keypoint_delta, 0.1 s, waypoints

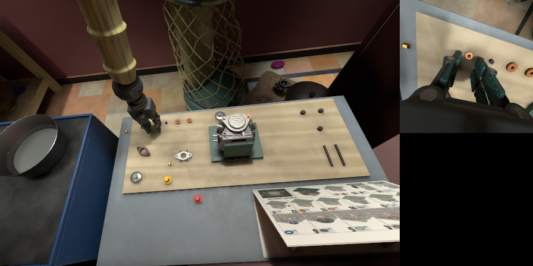R -258 634 390, 0 100 0, 100 0 4, 30. Camera 670, -9 87 48, 99 10 0

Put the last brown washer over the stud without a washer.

R501500498516500503480500502
